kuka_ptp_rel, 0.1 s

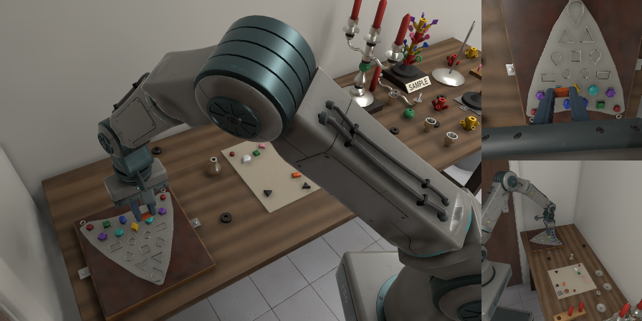R joints 13 48 -21 92 23 45 14, 557 -261 91, 0 1 -100, 86 52 1, 21. Torso joints 517. Base. Camera 381 229 746, -4 -70 -71, -100 3 2

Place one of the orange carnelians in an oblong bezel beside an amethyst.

PTP_REL {A1 -1.41, A2 1.61, A3 -0.36, A4 -2.49, A5 0.49, A6 1.11, A7 2.39}
GRIP(0.0)
